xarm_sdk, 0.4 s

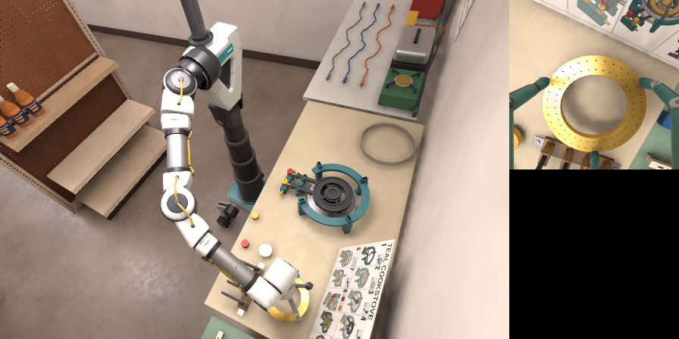R 561 -505 56, 0 0 -100, 0 -100 0, 157, tips 0 -85 200, 73 43 201, -73 43 201. Base. Camera 724 -667 1222, -41 41 -82, 83 54 -14
arm.set_servo_cartesian([560.7, -504.6, 56.1, 179.8, -0.1, -0.2])
arm.set_gripper_position(764)
arm.move_thumb(0.0, -85.4, 200.1)
arm.move_index(73.4, 43.3, 200.8)
arm.move_middle(-72.8, 43.0, 200.7)
base.move(0.0, 0.0, 0.0)

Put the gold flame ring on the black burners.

arm.set_servo_cartesian([557.0, -461.1, 150.7, 180.0, 0.0, -0.3])
arm.set_gripper_position(693)
arm.move_thumb(0.0, -51.0, 204.6)
arm.move_index(29.3, 15.2, 203.8)
arm.move_middle(-29.7, 16.2, 204.3)
base.move(0.2, 0.0, 0.0)
